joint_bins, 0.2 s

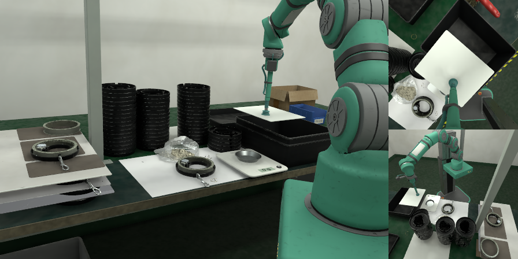R joints 71 35 14 65 -22 79 -10, 269 -618 168, 0 1 -100, -99 -10 0, 0. Torso joints 526. Camera 205 650 467, 24 -93 -28, -96 -27 5

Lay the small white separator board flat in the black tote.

139 148 119 107 123 140 114 0 128
